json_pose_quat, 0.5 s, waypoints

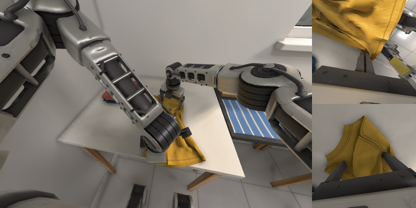R 563 2 17, 8 -2 -100, -44 -90 -2, 110. L 278 50 52, 23 13 -96, -95 -18 -25, 2. Base. Camera 120 14 438, 70 12 -70, 17 -99 0
{"right": {"position": [0.563, 0.002, 0.017], "rotation": [0.001, 0.974, -0.224, 0.040], "gripper": 0.110}, "left": {"position": [0.278, 0.050, 0.052], "rotation": [0.124, -0.766, 0.629, -0.046], "gripper": 0.002}, "base": [0.000, 0.000, 0.000]}

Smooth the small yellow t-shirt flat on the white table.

{"right": {"position": [0.563, 0.002, 0.014], "rotation": [-0.004, 0.974, -0.224, 0.041]}, "left": {"position": [0.274, 0.031, 0.036], "rotation": [0.151, -0.735, 0.657, -0.074], "gripper": 0.000}}
